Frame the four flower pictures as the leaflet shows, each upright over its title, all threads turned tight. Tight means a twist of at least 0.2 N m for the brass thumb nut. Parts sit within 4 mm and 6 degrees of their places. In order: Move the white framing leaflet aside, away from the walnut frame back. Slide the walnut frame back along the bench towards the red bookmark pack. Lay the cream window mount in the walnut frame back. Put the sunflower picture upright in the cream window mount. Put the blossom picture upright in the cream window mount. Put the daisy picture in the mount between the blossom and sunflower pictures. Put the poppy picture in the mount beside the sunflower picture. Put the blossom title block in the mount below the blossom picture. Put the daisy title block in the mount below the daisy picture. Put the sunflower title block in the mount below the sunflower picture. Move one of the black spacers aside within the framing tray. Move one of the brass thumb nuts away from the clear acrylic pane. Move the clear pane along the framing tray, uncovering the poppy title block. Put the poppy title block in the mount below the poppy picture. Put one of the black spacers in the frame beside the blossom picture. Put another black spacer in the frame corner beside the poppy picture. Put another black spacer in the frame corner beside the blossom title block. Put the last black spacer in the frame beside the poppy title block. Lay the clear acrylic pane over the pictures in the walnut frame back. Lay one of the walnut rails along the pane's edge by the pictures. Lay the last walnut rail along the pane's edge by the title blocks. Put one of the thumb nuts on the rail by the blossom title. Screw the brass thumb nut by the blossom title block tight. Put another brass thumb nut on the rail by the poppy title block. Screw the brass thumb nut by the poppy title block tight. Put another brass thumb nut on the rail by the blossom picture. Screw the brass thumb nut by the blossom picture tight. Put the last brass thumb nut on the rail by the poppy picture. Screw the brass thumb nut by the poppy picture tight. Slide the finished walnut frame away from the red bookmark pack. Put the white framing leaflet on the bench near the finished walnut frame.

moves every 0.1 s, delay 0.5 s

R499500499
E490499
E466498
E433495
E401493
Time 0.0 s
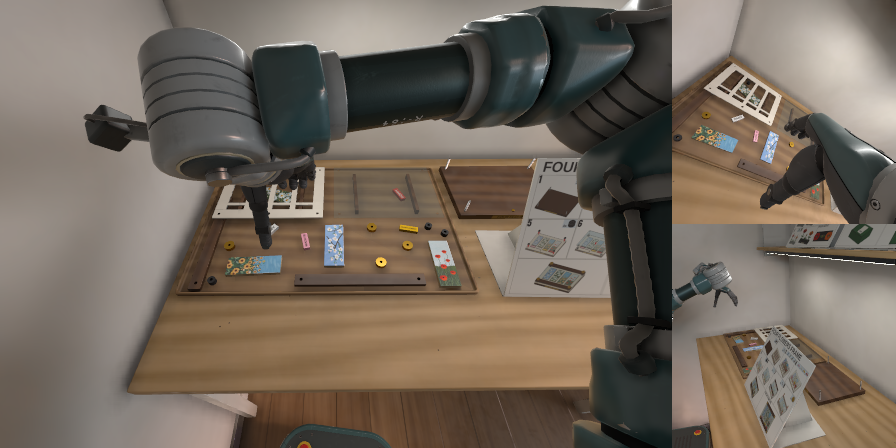C550 R480568316499600500510500599096t515488623i521606624m504606625r487607622l472604602e560518301 E506549

E381492
E377492
E391493
E421495
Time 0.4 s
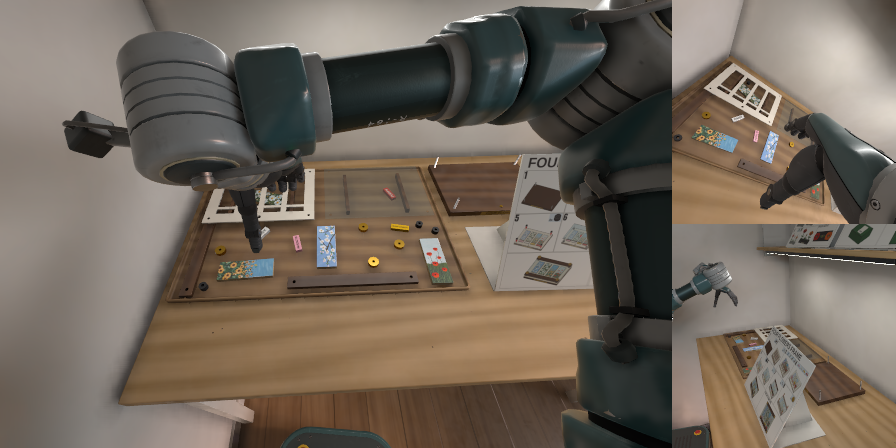C549 R476568315499600500506500600096t515488623i521606624m504606625r487607622l472604602e557518303 E504549

hold
hold
hold
hold
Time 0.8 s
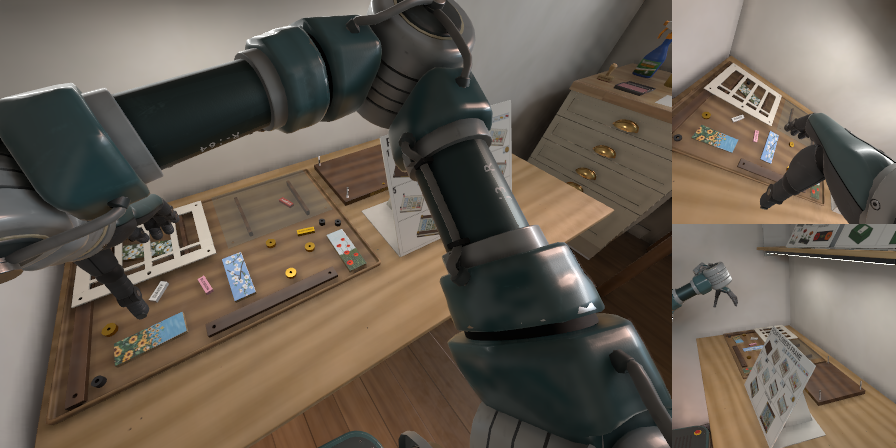C547 R437568290499600499456500590096t515488623i521606624m504606625r487607622l472604602e512519320 E474547

hold
hold
hold
B500499500
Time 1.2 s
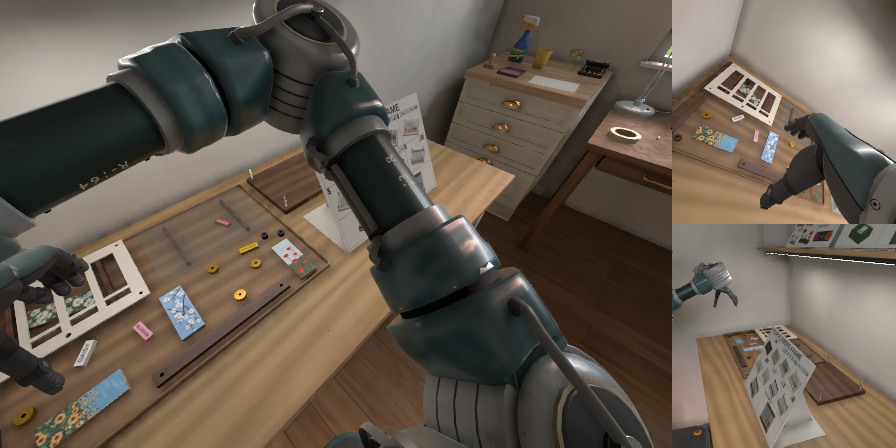C547 R425569275499600499438500579096t515488623i521606624m504606625r487607622l472604602e493519320 E462546

B501494501
B501487502
B502479503
B503472504
B503465506
B504459507
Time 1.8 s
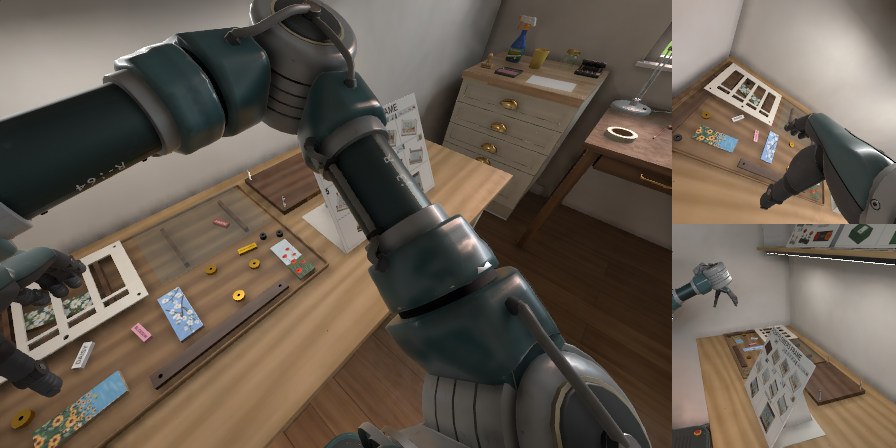C547 R425569275499600499438500579096t515488623i521606624m504606625r487607622l472604602e493519320 E462546

B504454507
B505450508
B505446508
B506444509
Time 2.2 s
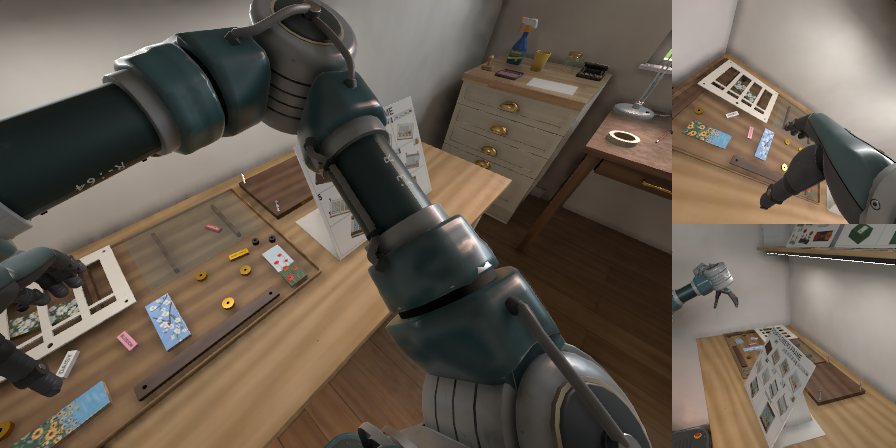C547 R425569275500600499438500579096t515488623i521606624m504606625r487607622l472604602e492519319 E462546

B506442509
B506441510
B505441509
B505442509
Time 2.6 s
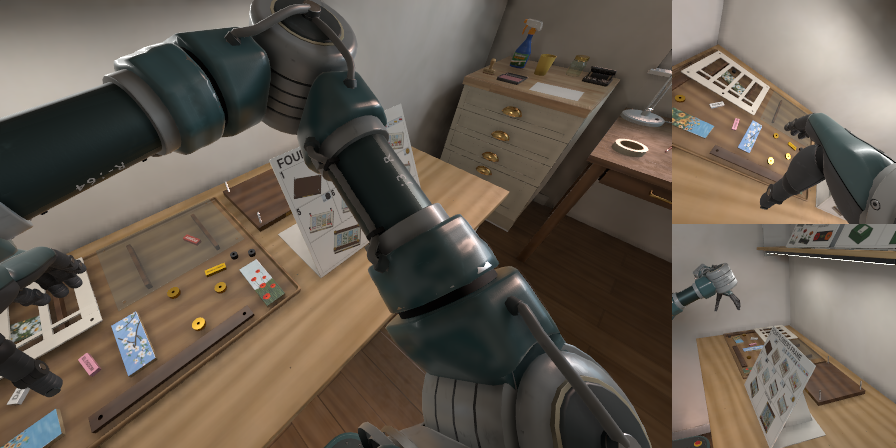C547 R425569275500600499438500579096t515488623i521606624m504606625r487607622l472604602e493519320 E462546

B505444509
B505447509
B505450508
B505455507
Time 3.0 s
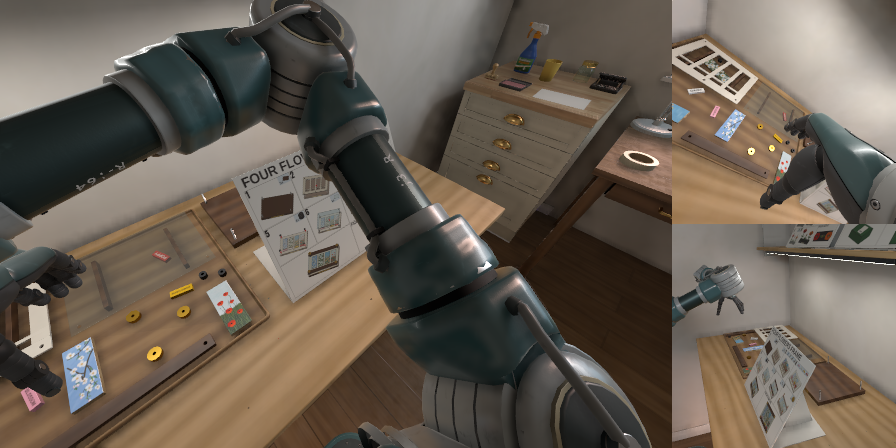C547 R425569275499600499438500579096t515488623i521606624m504606625r487607622l472604602e491519318 E462546

B504460506
B503467505
B502473505
B502480503
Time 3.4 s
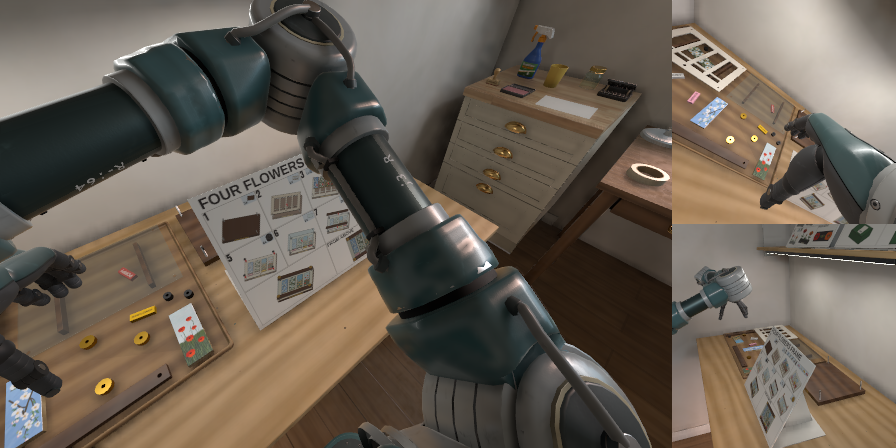C547 R425569275499600499438500579096t515488623i521606624m504606625r487607622l472604602e491519318 E462546

B501487502
hold
hold
hold
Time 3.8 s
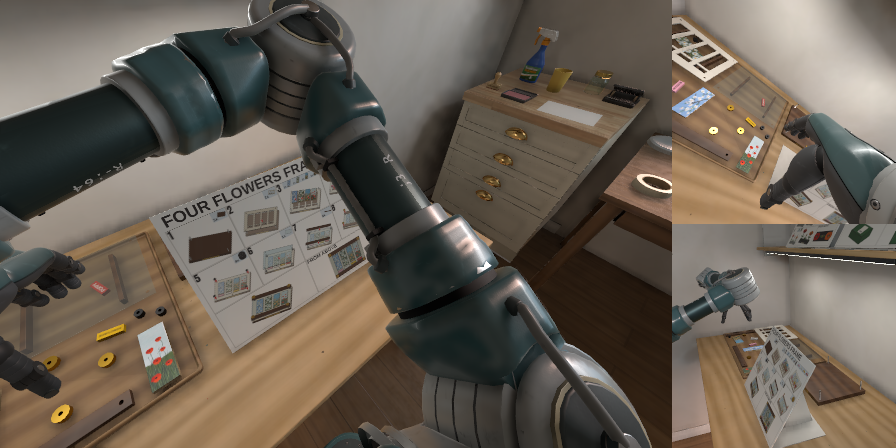C547 R425569275499600499438500579096t515488623i521606624m504606625r487607622l472604602e491519319 E462546

hold
hold
hold
R500500498
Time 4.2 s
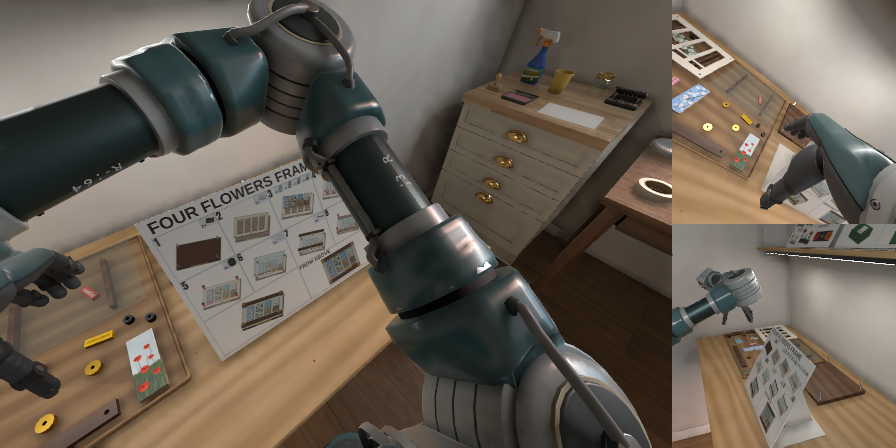C547 R425569275499600499438500579096t515488623i521606624m504606625r487607622l472604602e492519319 E462546

R499502495498501501500
R498503492494502501500e500503502
R498505490491503502500e501503502
R497506487488504502500e502504503
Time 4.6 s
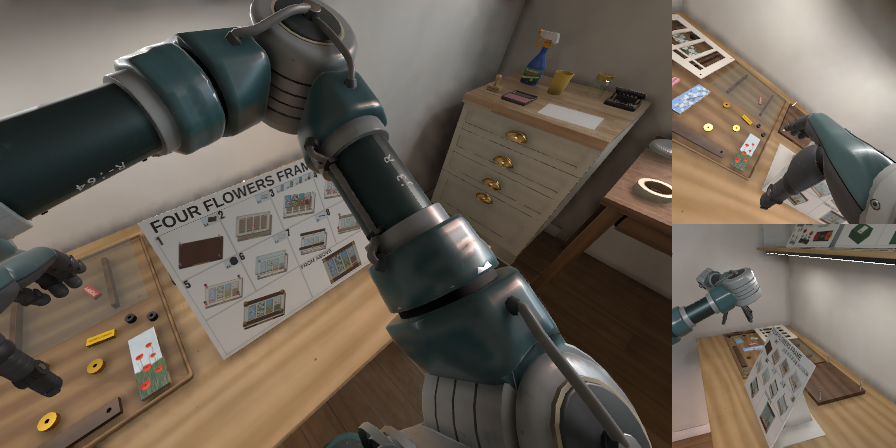C547 R425569275499600499438500579096t515488623i521606624m504606625r487607622l472604602e493519320 E462546

R497507483485505503500e502506504
R496507480482507503500e502507505
R496507477479509503500e503508506
R496506474475510502500e504510507
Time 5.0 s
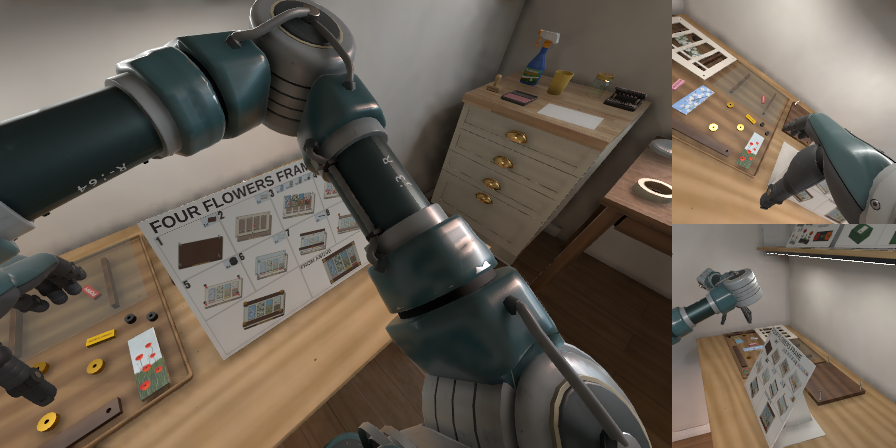C547 R425570273498600495439503579096t515488623i521606624m504606625r487607622l472604602e493520320 E462546

R496503471472512502500e504511507
R495500469469515501500e504511507
R495497468466518499500e505513508
R494492468463520497500e505514508
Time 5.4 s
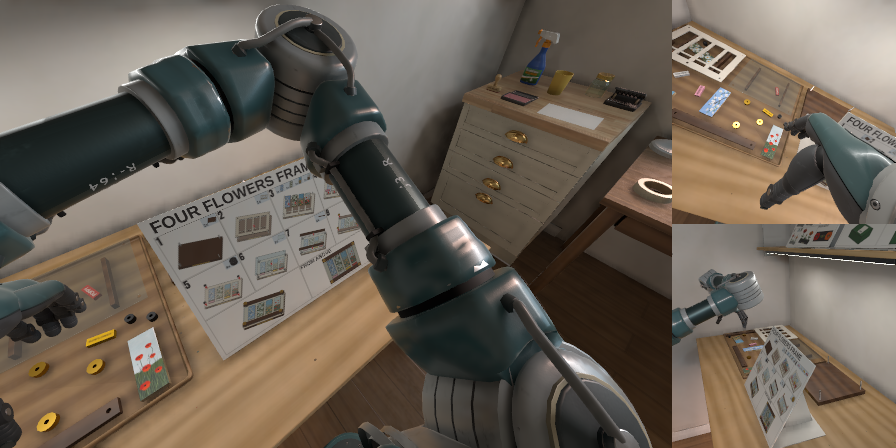C547 R423573265492595471446521582096t515488623i521606624m504606625r487607622l472604602e493522322 E462546

R493487469460522495500e506514508
R491482472457523492500e506516508
R489478476455525489500e507518509
R487473482452527486500e508518509
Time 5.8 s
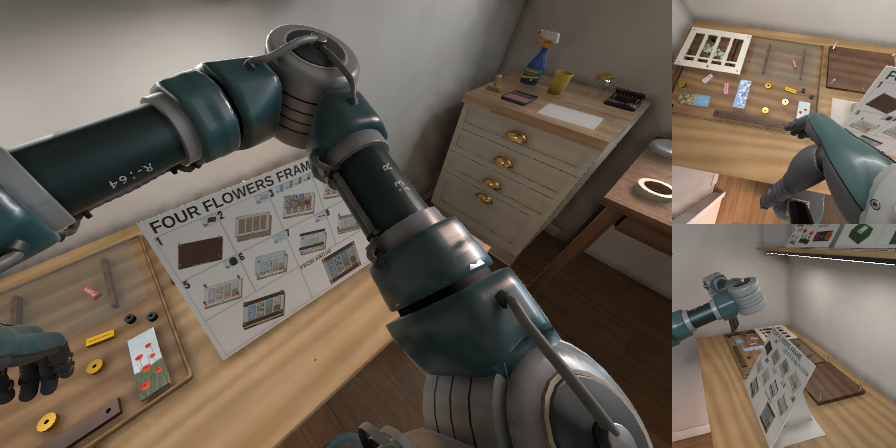C547 R420573251481574436461554574096t515488623i521606624m504606625r487607622l472604602e494526324 E462546

R485470489450527483500e509518509
R482468497448527480500e507522508
R480467505446527477500e508522508
R479467514444526475500e508522507
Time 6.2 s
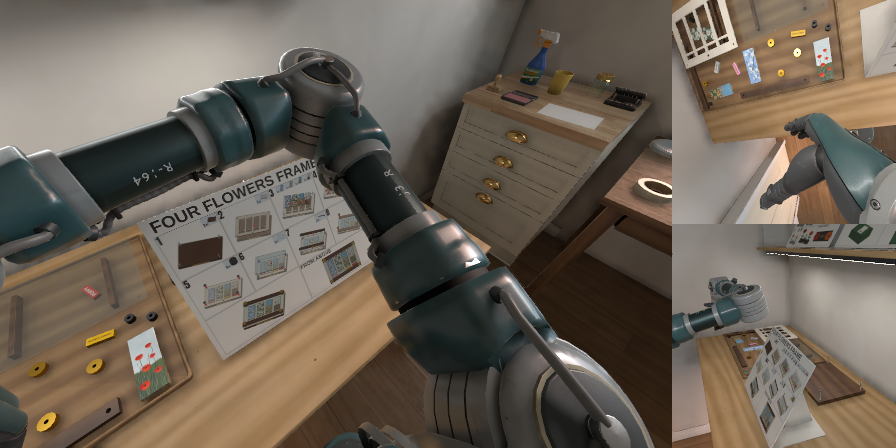C547 R416565238460530413488592537096t515488623i521606624m504606625r487607622l472604602e496531327 E462546

R479469522442524474500e510519507
R480473529441523474500e510517506
R482477533443521475500
R486481531450518479500
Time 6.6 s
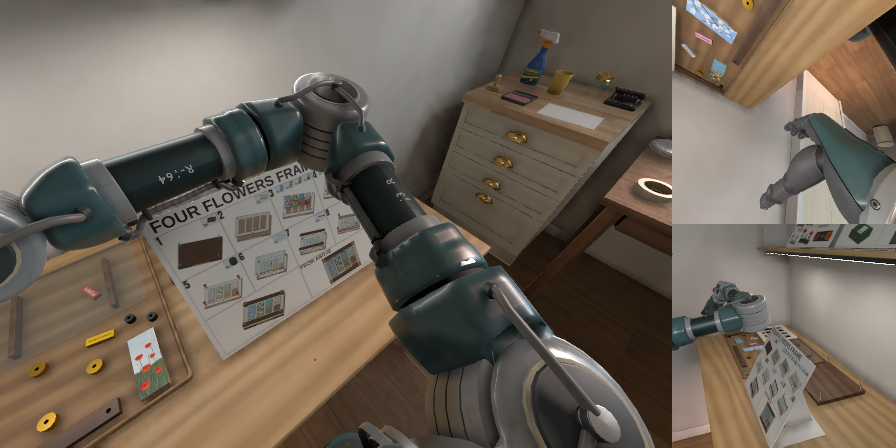C547 R409552236432488427512596473096t515488623i521606624m504606625r487607622l472604602e499538330 E462546

R491486525462515483500e506501502
R496490517474513487500e505495501
R499493513482512488500e506486500
R501494514487512488500e508483500
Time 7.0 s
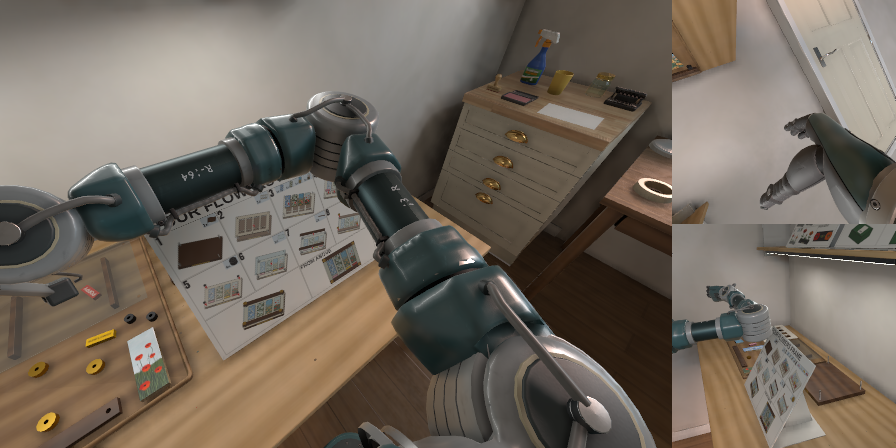C547 R399537249404480481514523404096t515488623i521606624m504606625r487607622l472604602e503544333 E462546

R503495519488514488500e510483500
R504498527485516486500e513485501
R505500537481520484500e515489502
R509504546477524483500e518492503
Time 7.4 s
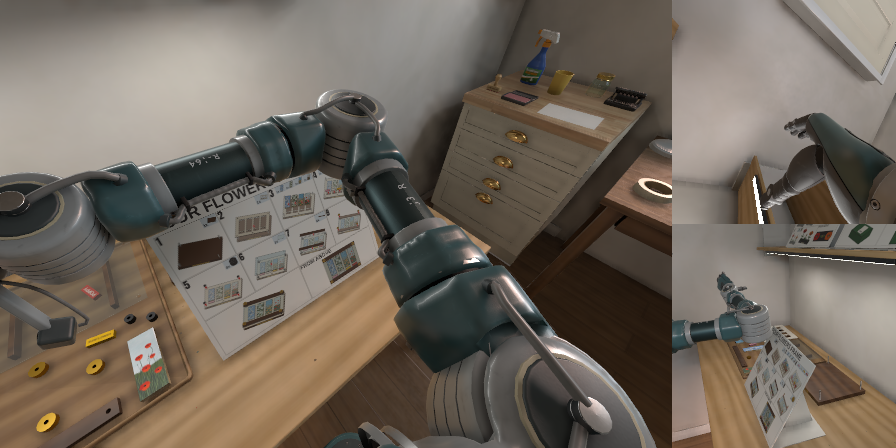C547 R395532261400501508492471405096t515488623i521606624m504606625r487607622l472604602e506544334 E462546

R515509554473527481500e522495504
R522512558469530481500e523498504
R529516556467532482500
R535518550468531483500
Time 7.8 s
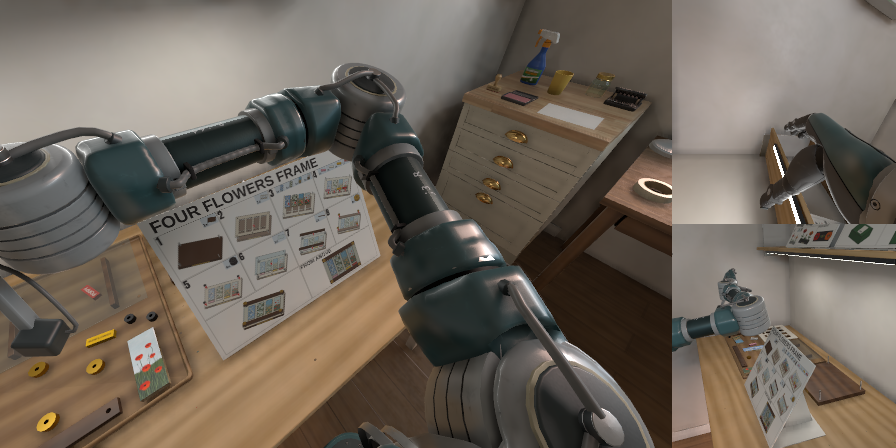C547 R397532272407524527465455418096t515488623i521606624m504606625r487607622l472604602e510537334 E462546

R540519543470530484500
R543519535473529485500e522503502
R544518527475528485500e519505502
R545517521477525485500e518504501
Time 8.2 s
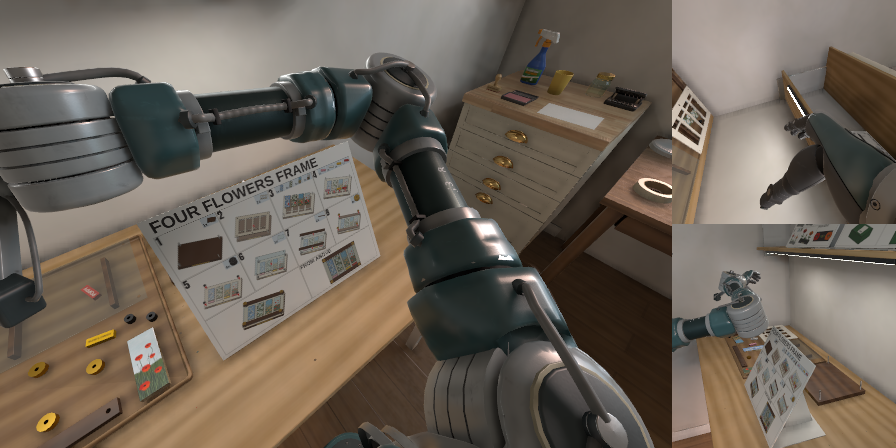C547 R404537293429557541430444456096t515488623i521606624m504606625r487607622l472604602e519535335 E462546

R544514515480523486500e519503501
R543512510483521487500e517502500
R540510506485519488500e514502499
R537507504487517488500e514503500
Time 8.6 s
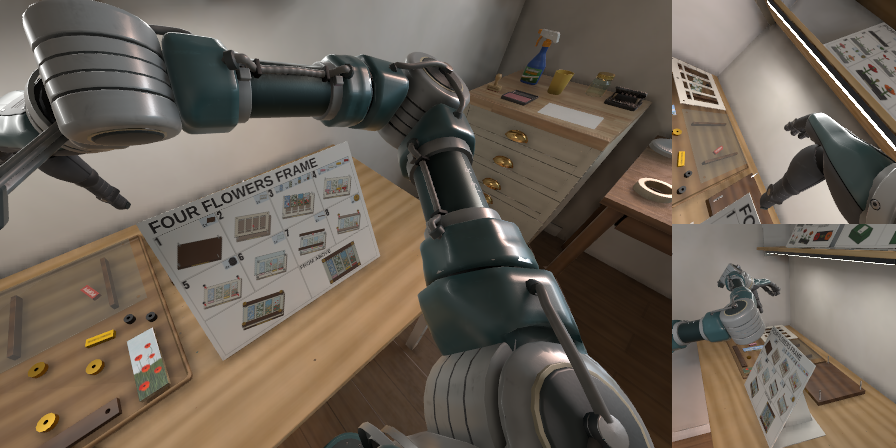C547 R424547314466590529411460522096t515488623i521606624m504606625r487607622l472604602e529535336 E462546

R534505502488515489500e512502499
R530503500490513491500e511502499
R526502499492510492500e510502499
R521501498494508493500e508500499
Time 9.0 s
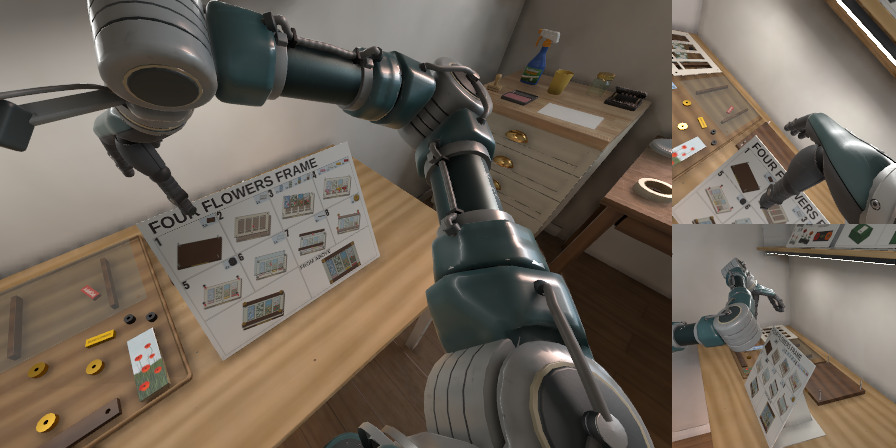C547 R444554319491599508419488558096t515488623i521606624m504606625r487607622l472604602e537537337 E462546

R517500498496507494500e506502500
R512500498497505496500e504503500
R507501498498503497500e504502500
R503500498
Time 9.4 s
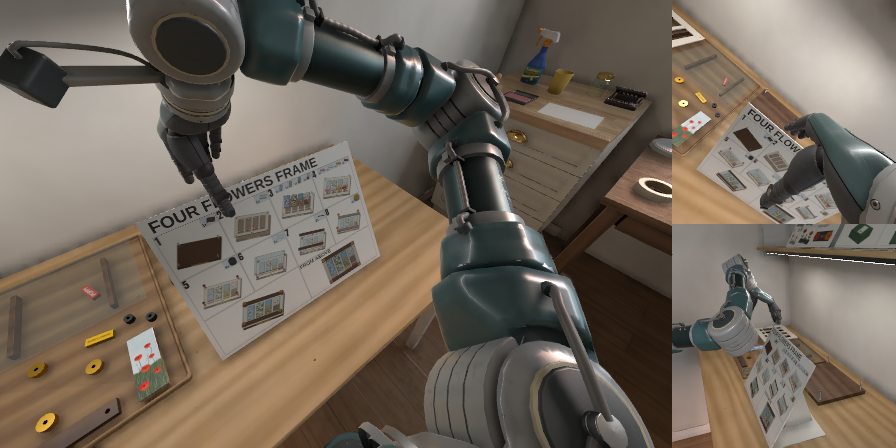C547 R459556320505599491433510574096t515488623i521606624m504606625r487607622l472604602e543537336 E462546

hold
hold
hold
hold
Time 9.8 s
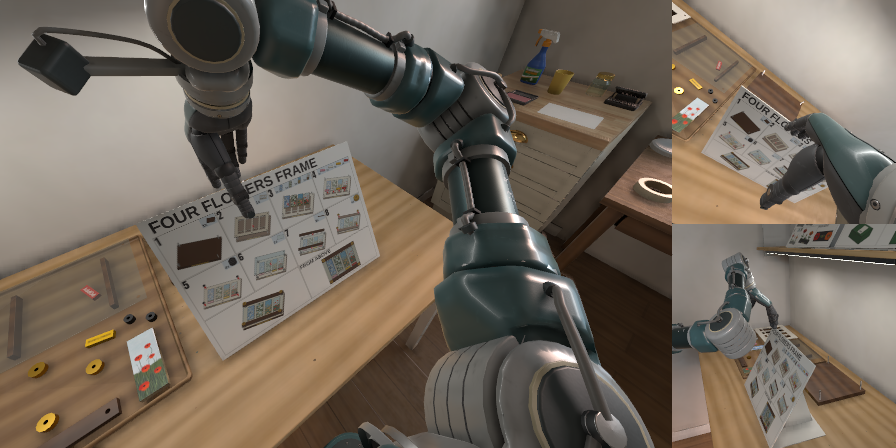C547 R466557319511598484441520578096t515488623i521606624m504606625r487607622l472604602e545538336 E462546

hold
R499499497
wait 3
R497500511497500498500t500502501i500498501m500497500r500497500l500498501e505497499
R495500526494500496500t500508501i500492501m500492500r500492500l500494503e507491497
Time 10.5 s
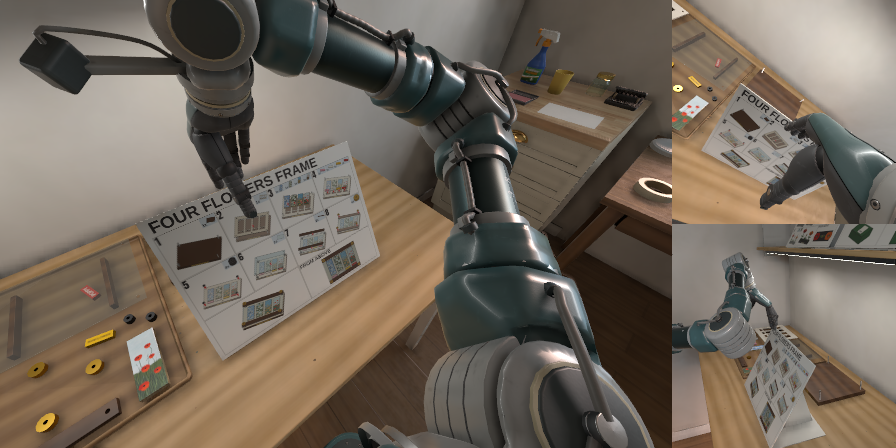C547 R467557319512598483442521578096t515488623i521606624m504606625r487607622l472604602e545538336 E462546

R493500538492500494500t500511501i500489501m500488500r500488500l500492504e503489497
R492500544491500493500t500512500i500488500m500488500r500488500e493495500
R490503548491500493500t500512500i500489500m500488500r500488500l501495502e484503503
R490507548491500493500t500513500i500488500m500488500r500488500l501493503e479503503
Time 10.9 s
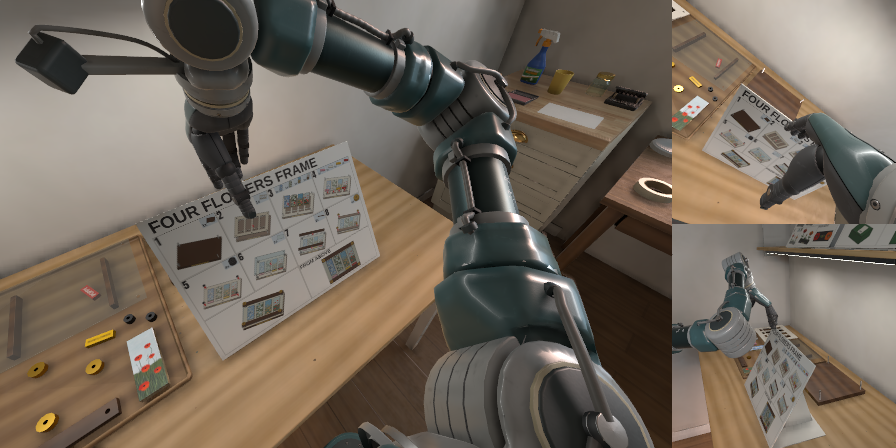C547 R467557319513598483441521578096t515488623i521606624m504606625r487607622l472604602e545537336 E462546

R492512541493500494500t500514500i500488500m500488500r500488500l500488503
R494514531495500495500t500512500i500489500m500488500r500488500l500485502
R497516519497500497500t500499500i500499500m500499500r500494500l500490500
R498514509498500499500t500508499i500495499m500498499r500495500l500493499
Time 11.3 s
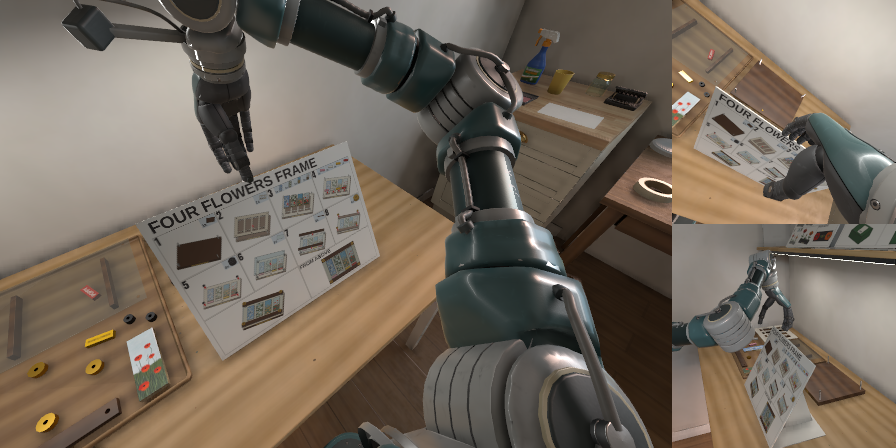C547 R464557336522593470444537574075t515501624i521591625m504592625r488592622l472596606e544534335 E462546

R500508502t499500500i500497500m500497500r500498500l500501500
Rt500503500i500495500r500497500l500497500
R500499498501500500500t500502500m500496500
Rt501513498i500494499r500499500
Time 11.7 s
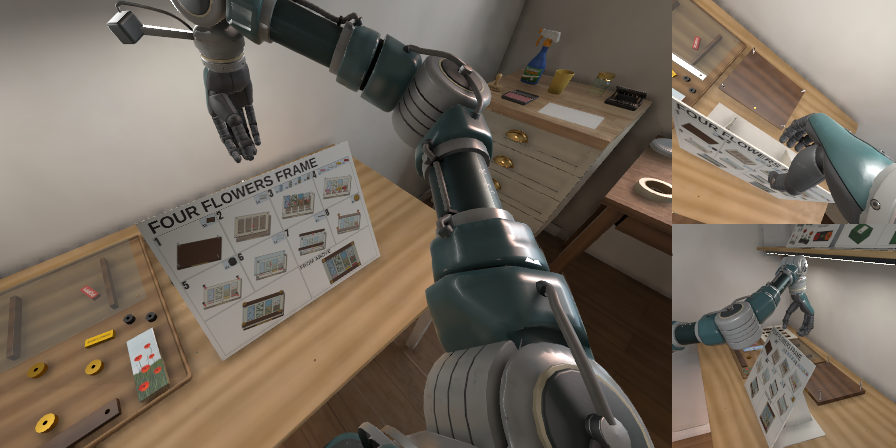C547 R461562352530587460448549570045t515517624i521577626m504577625r488577622l473580610e536535336 E462546

R500500498t500501500i500499500m500498500
R504506495t500506499i500496499m500497499
R508512491t500496501i500502500m500499500
R511515489t500497501
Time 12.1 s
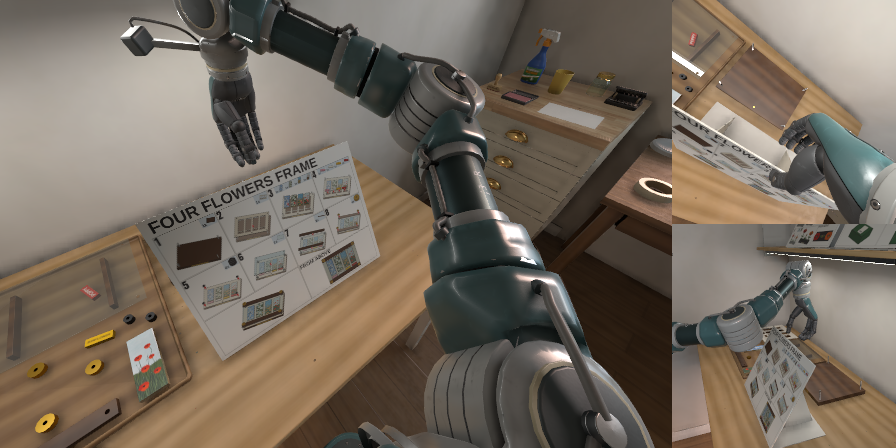C547 R461565354530586459448551569041t515518624i521574625m504575625r488574622l472578609e535537337 E462546

R510516489t500499501i500500501m500499501r500497500l500497500
R508518490t500504500i500497500m500496500r500495500l500495500
R507518490t500505500i500496500m500495500r500495500l500495500
R504511493t500505500i500496500m500495500r500495500l500495500
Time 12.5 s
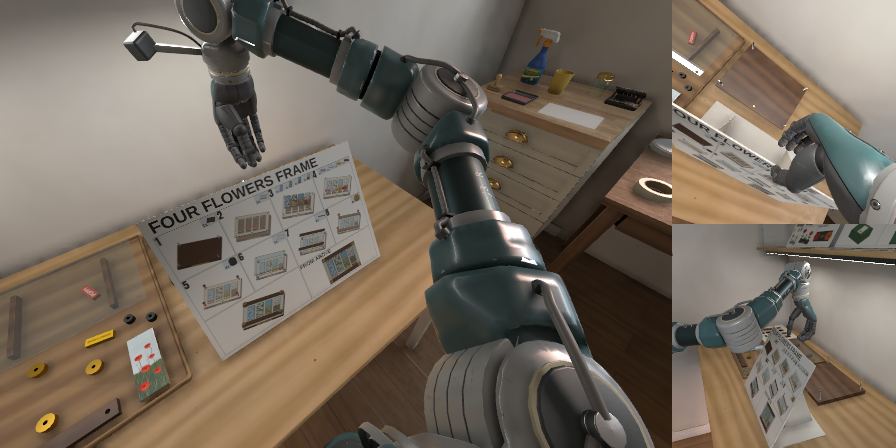C547 R462566353530586460448550569031t515524624i521570625m504572625r488573622l472575609e536538337 E462546

Rt500504500i500496500m500495500r500495500l500495500
Rt500504500i500496500m500495500r500495500l500495500
Rt500504500i500496500m500495500r500495500l500495500
R500500498t500504500i500496500m500495500r500495500l500495500
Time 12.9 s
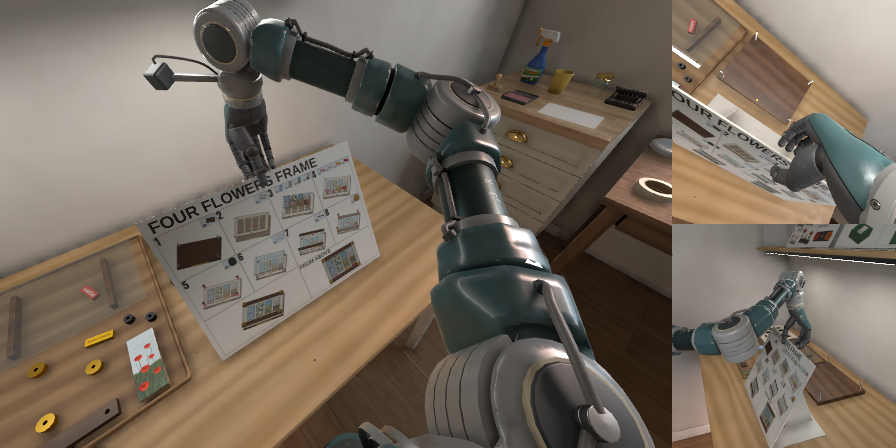C547 R466573350530587460448550569031t515524624i521570625m504570625r488570622l472572609e542542337 E462546

Rt500504500i500496500m500495500r500495500l500495500
Rt500504500i500496500m500495500r500495500l500495500
R503496494502500501500t500504500i500496500m500495500r500495500l500495500
R509490486506500504500t500505500i500496500m500495500r500495500l500495500
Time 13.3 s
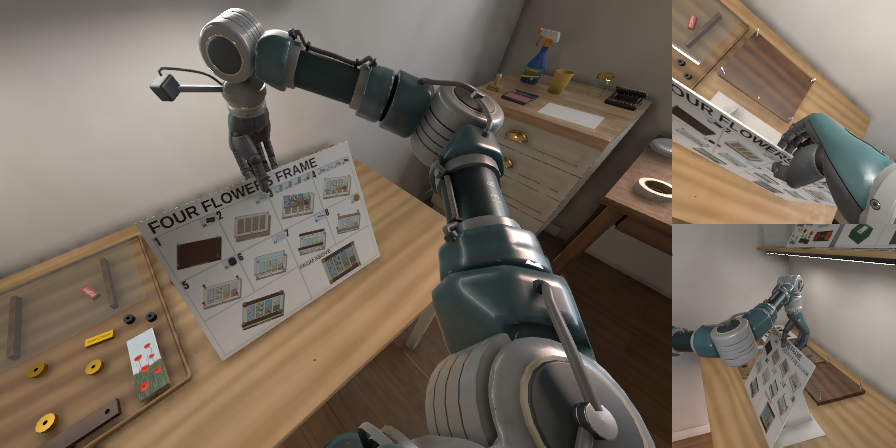C547 R467576348530587460448550569019t515530624i521565625m504563625r488564622l472566609e544543337 E462546

R515486479509500506500t500505500i500495500m500499500r500499500l501495500
R519484474510500508500t499505500i500495500m500501500
R519483474510500508500t499500499i500495500e531495491
R517482476509500507500t500506498i500498499m500497499r500498499
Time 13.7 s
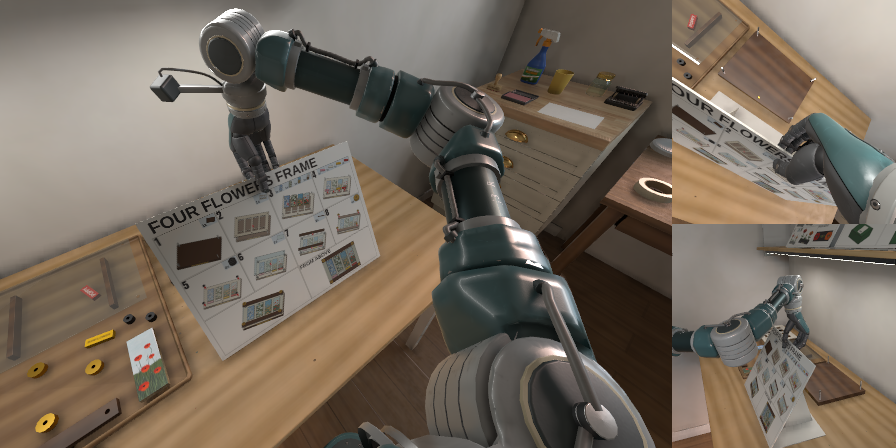C547 R467576348530587460448550569008t515535624i521560625m504557625r488557622l472559609e544544337 E462546

R511481482507500505500t502515495i499494497m500494498
R505480491t503523491i499490495m500493497r500497499l500498499
R500482497t503523490i499489495
Ri499487494m501493496
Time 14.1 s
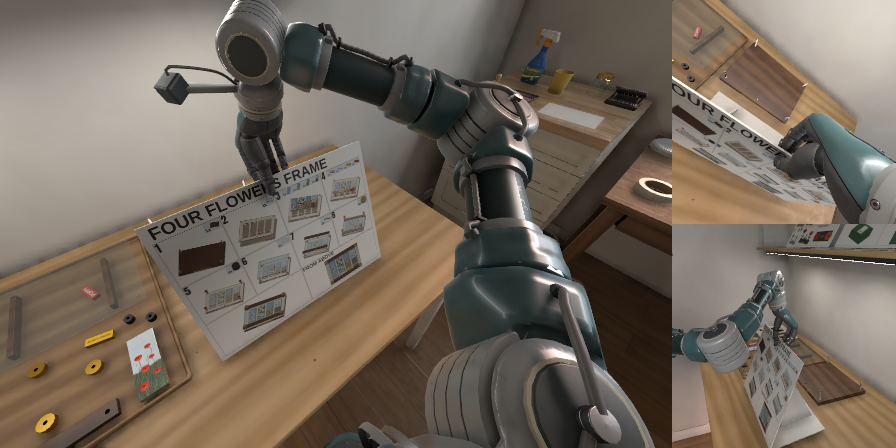C547 R473571340521594472444535575001t515539625i521554626m504555626r488555622l472554610e554543335 E462546

Rt502521491i499486494r500498499
R500498499
Rm500493497
hold
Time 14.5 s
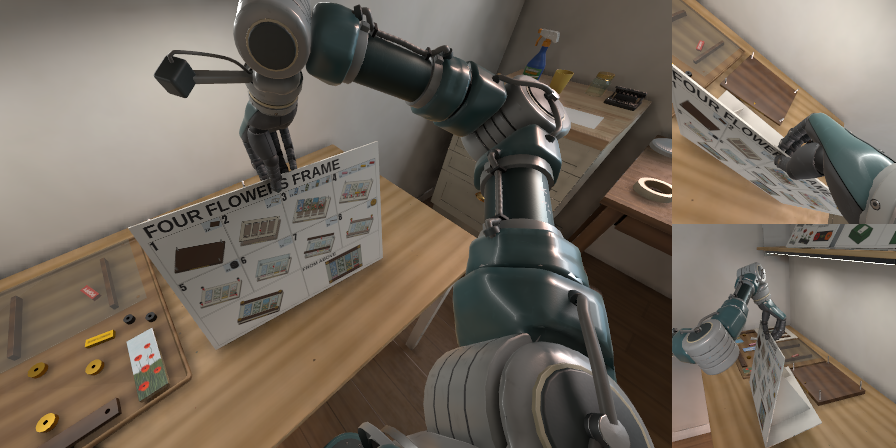C547 R477564335515597480442525578000t516542624i521555626m504554626r487553621l473552609e561541333 E462546

R500495498
R500487498
R500480498
R499475498
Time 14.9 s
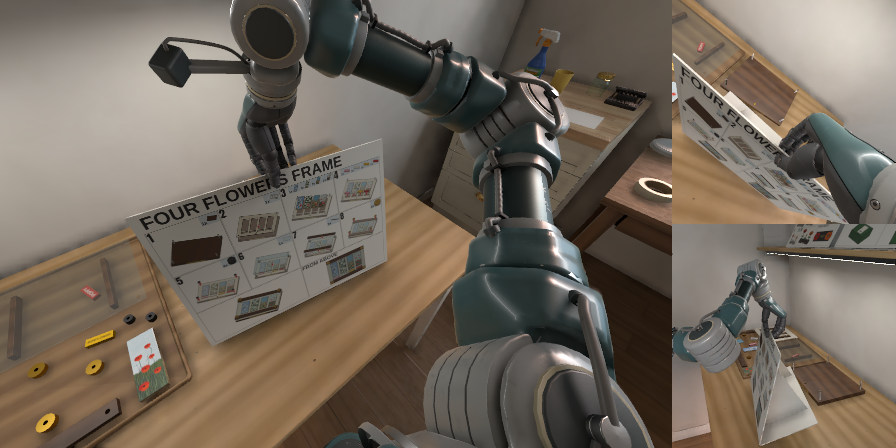C547 R477562335515597480442526577000t516542624i520555625m504553625r487552621l473551609e560540333 E462546

R504476503500503499500
R513482510500509499500
R523489517500515500500
R530495522500519500500
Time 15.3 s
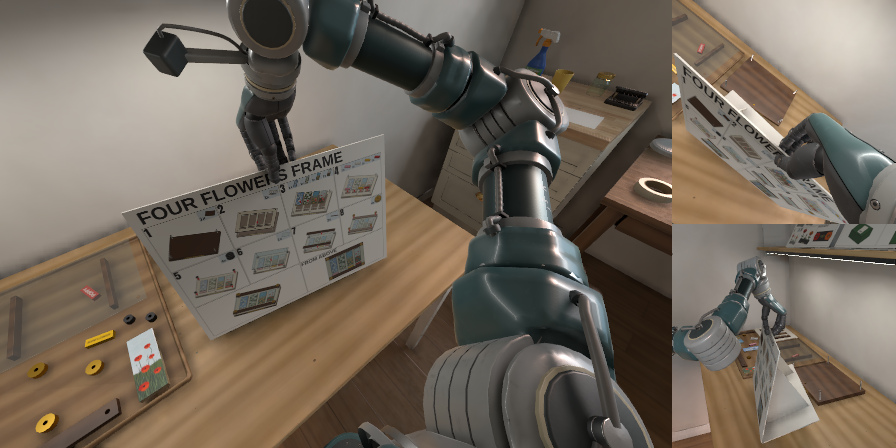C547 R477559335515597480442525577000t516542624i520555625m504553625r487552621l473551609e560539333 E462546

R533498525501521500500e524503491
R533499525501521500500
R533498525500521499500
R532499525500521499500
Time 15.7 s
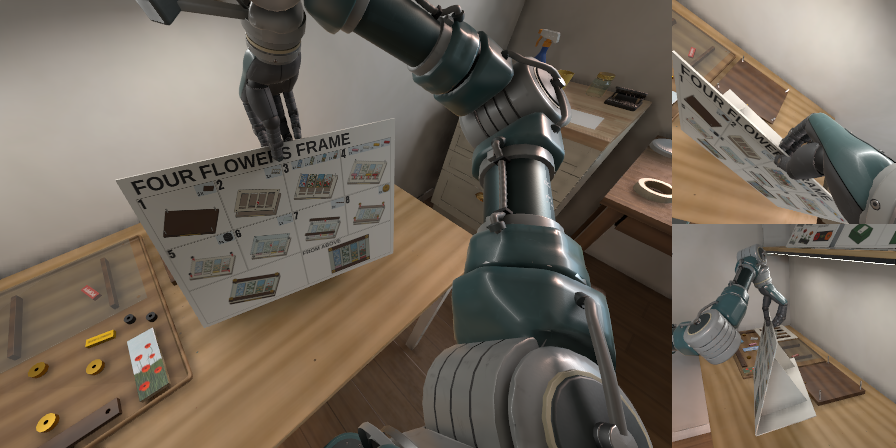C547 R480551337515597479447526581000t516542624i520555625m504553625r487552621l473551609e559536332 E462546

R532499525501522500500
R533499524501522500500e516504492
R534498524500521499500e515498491
R533497524500521499500e513495491
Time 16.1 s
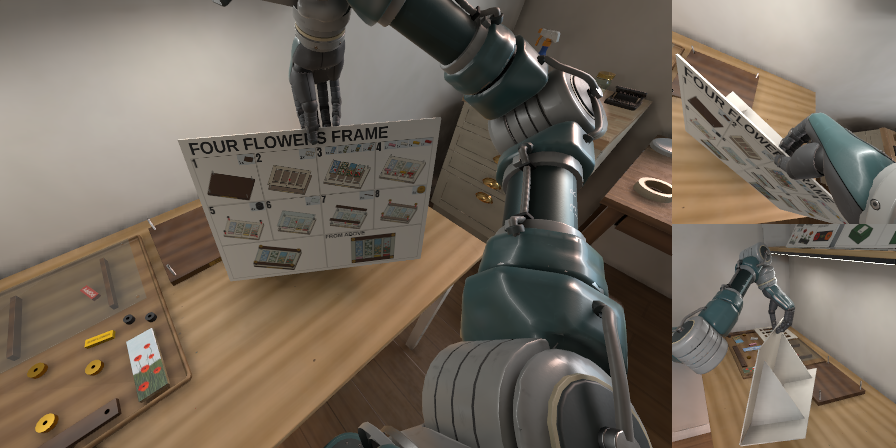C547 R494550349506597475476526594000t516542624i520555625m504553625r487551621l473551609e568537329 E462546

R533498525501522500500t501520491m501493496e513493490
R533499525501522500500e511494491
R533498524501521499500e508494493
R533498524501521499500e505494495
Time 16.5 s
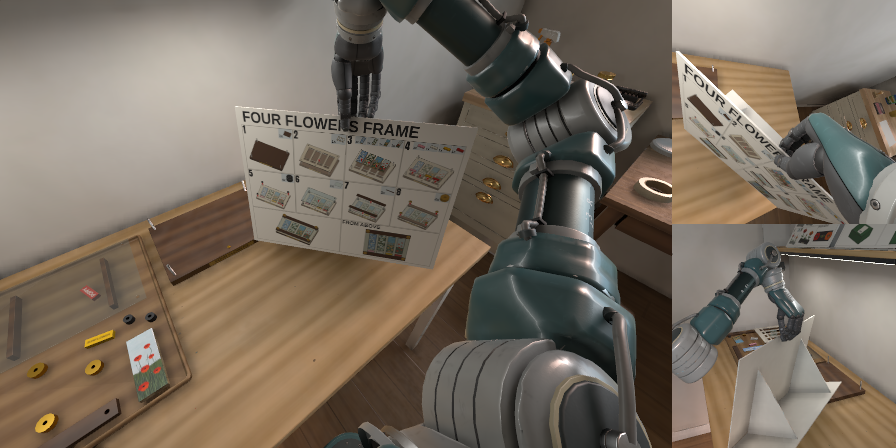C547 R508550360498597474507526596000t516542624i520555625m504553625r487551621l473551609e574539326 E462546

R533498524501522500500e504495496
R533498524500522500500e501493497
R527504519500517499500
R515513510501510499500
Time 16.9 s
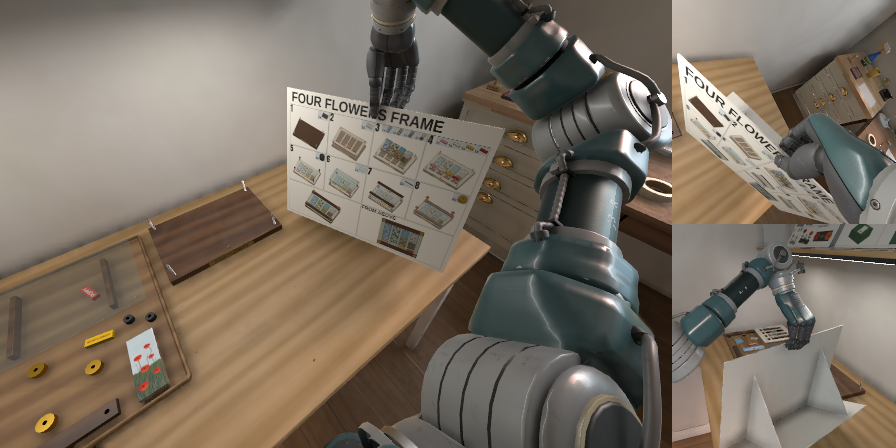C547 R522550371490596476537526589000t516542624i520555625m504553625r487551621l473551609e579536322 E462546

R505521503
R501523499500501500500
R500521498
R500517498
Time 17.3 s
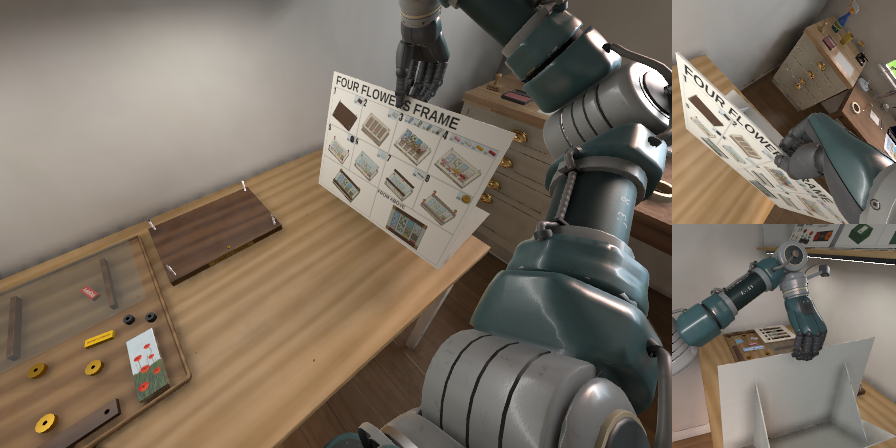C547 R536550382483596480563527573000t515542624i520555625m504553625r487551621l473551609e581534320 E462546

R500510498
R500503498
hold
hold
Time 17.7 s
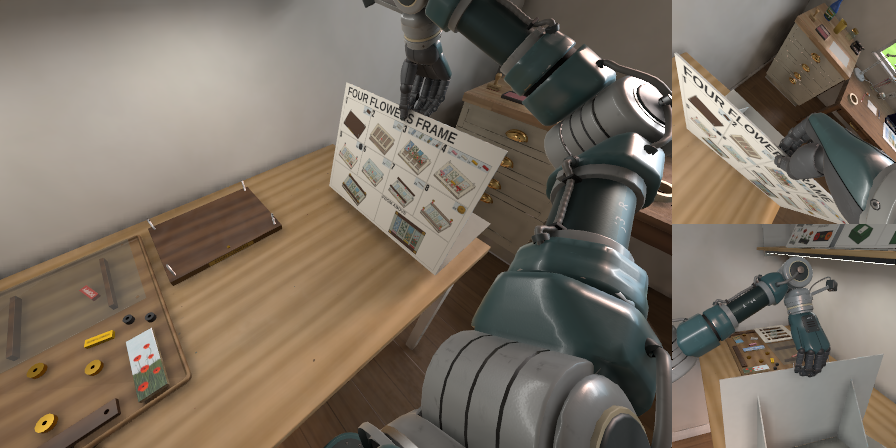C547 R539560385482597481568526569000t515542624i520555625m504553625r487551620l473551609e583537320 E462546

R500506498
R500513499
R505514504498500502500
R510511509496500505500
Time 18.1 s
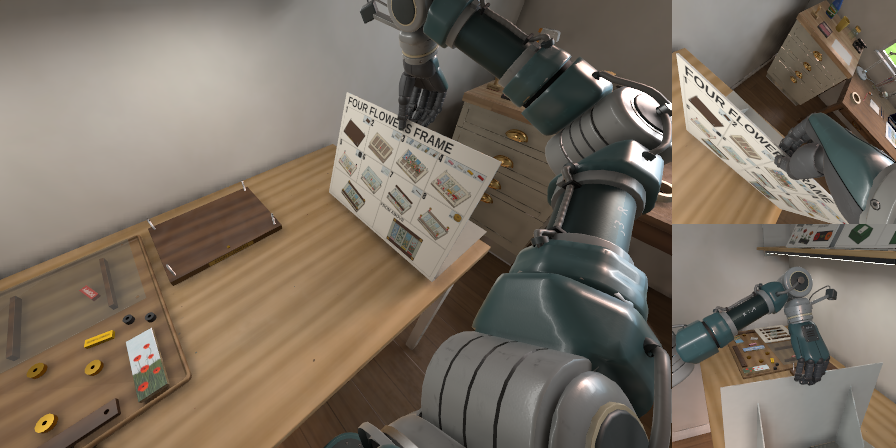C547 R539564384482597481568526569000t515542624i520555625m504553625r487551620l473551609e584539319 E462546

R517513515493500507500
R520515521491500509500
R519516521491500509500e493497505
R516514517493500507500e492496506
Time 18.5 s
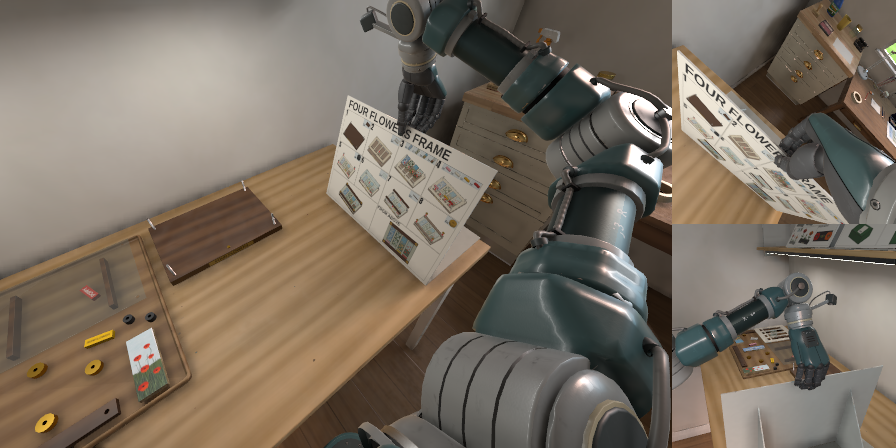C547 R539568385482596481568526569000t515542624i520555625m504553625r487551621l473551609e585541319 E462546

R512508510495500505500
R508506505497501503500t501515494i501490496m500495498
Rt500506498i500497499m500499500r500501500
R503506501t500501500i499502501m500502501
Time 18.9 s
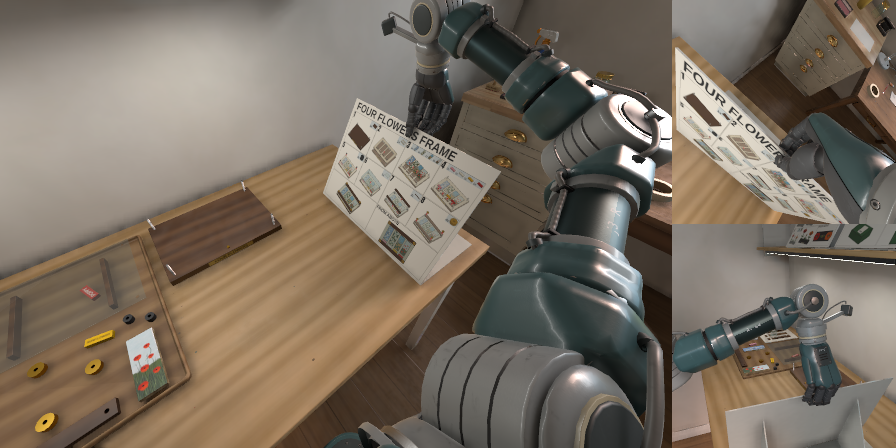C547 R546573392471591471564541565000t515542624i519555625m504553625r487552621l473551609e584541320 E462546

Ri499504501m500504501r500503501l500502500
Rt500501499i500504500m500504500r500503500l500503500
Rt500500499i500504500m500504500r500503500l500503500
Rt500496499i500506500m500506500r500507500l499506500
